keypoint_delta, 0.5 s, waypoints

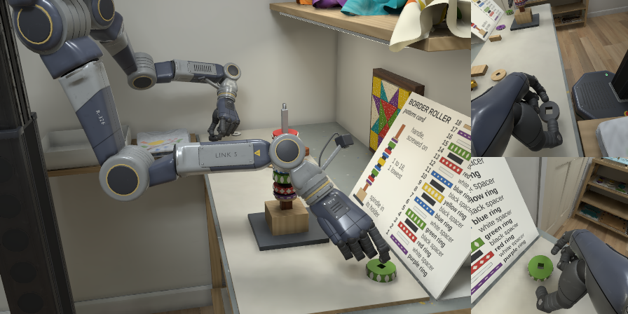R 224 486 766, 43 88 18, 38 0 -92, 40, tips 15 9 116, 15 84 117, 6 43 74, -10 40 66, -21 39 59. L -97 489 1466, -43 89 -17, -37 0 93, 18, tips 17 -23 107, 18 -69 108, 7 -43 65, -10 -41 57, -21 -41 52. Base. Camera 544, -2 35 94, 100 5 0

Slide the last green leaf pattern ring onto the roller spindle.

R501501499497499505501499497t500500500i500500499m500500500r500500500l500500499 L522441411528504449531502485t500494498i501506498m500499498r499498498l500500500 B500500500
